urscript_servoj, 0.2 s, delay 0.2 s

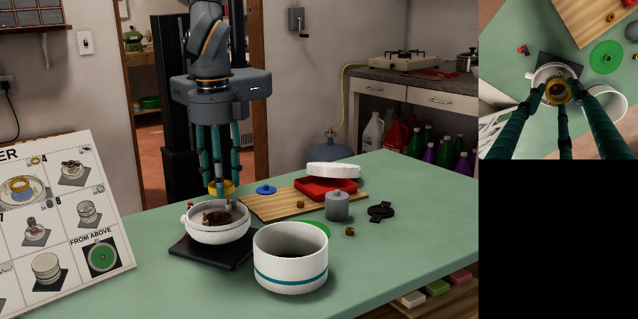R joints 28 -5 42 92 -14 54 -38, 583 -228 140, 1 0 -100, -3 100 0, 54. Torso joints 864. Camera 1381 -588 499, -84 43 -33, 47 88 -6
servoj([0.4808, -0.0942, 0.7350, 1.5970, -0.2411, 0.9341, -0.6669])
rq_move(147)
set_torso([0.864])

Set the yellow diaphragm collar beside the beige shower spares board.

servoj([0.3597, -0.1465, 0.6275, 1.9577, -0.1605, 0.6431, -0.4122])
rq_move(166)
